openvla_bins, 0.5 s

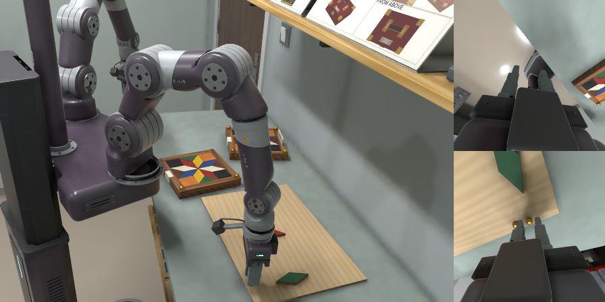R 60 292 973, -6 87 48, 7 49 -87, 24. L -355 -192 1549, -5 87 49, 82 32 -48, 42. Base. Camera 756, 6 -88 -48

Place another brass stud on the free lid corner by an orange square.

127 134 131 128 128 128 65 128 128 128 128 128 128 114 128 128 128
